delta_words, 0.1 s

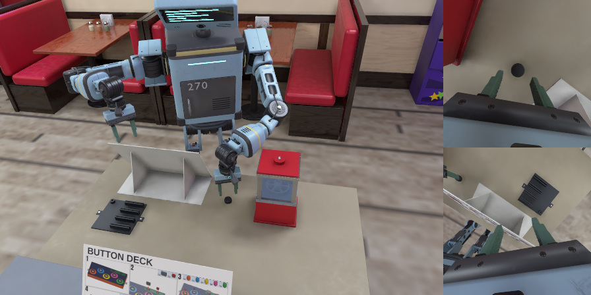R -419 725 1111, 10 99 -14, -84 0 -55, 60. L -19 1014 1073, 0 100 0, -99 0 -15, 58. Base. Camera 1074, -3 58 81, 100 5 0

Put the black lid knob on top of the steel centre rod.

R right 0 L right 1 down 12 tipaway 0
